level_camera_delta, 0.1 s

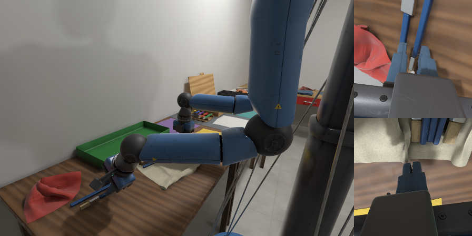R 46 416 834, 0 100 1, -84 -1 54, 2. L -205 414 498, -48 82 31, 62 57 -54, 20. Base. Camera 456, 1 32 95, 100 -4 0

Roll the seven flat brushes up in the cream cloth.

R497486499500502500507 L502488503498500497508 B500500500
